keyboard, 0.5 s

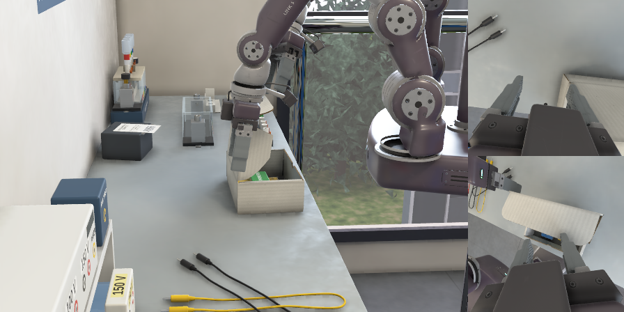R 87 325 1479, -25 86 -45, -56 25 79, 50. L 7 422 1258, -15 99 0, -5 0 100, 79. Base. Camera 575, 0 32 95, 100 0 0

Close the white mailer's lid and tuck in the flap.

R> d62 f36 w7 k2 q7 l4
